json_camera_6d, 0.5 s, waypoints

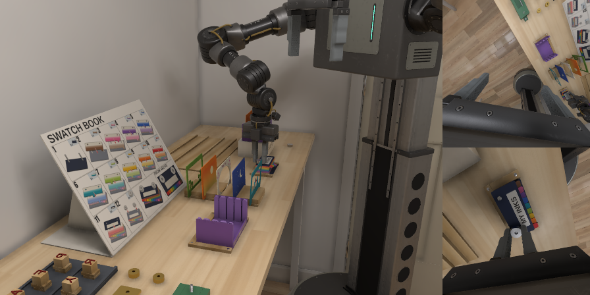R 129 39 1355, 0 95 30, 88 15 -46, 21. L 166 -172 728, 0 95 30, -44 -27 86, 110. Base. Camera 494, 0 -95 -30
{"right": {"position": [0.129, 0.039, 1.355], "rotation": [0.484, -0.264, 0.834, 0.875, 0.146, -0.461], "gripper": 0.021}, "left": {"position": [0.166, -0.172, 0.728], "rotation": [-0.899, 0.133, -0.418, -0.438, -0.270, 0.857], "gripper": 0.110}, "base": [0.000, 0.000, 0.000]}

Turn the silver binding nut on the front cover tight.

{"right": {"position": [0.129, 0.039, 1.355], "rotation": [-0.453, -0.269, 0.850, 0.891, -0.136, 0.432], "gripper": 0.031}, "left": {"position": [0.166, -0.172, 0.728], "rotation": [-0.899, 0.133, -0.417, -0.438, -0.271, 0.857], "gripper": 0.110}, "base": [0.000, 0.000, 0.000]}
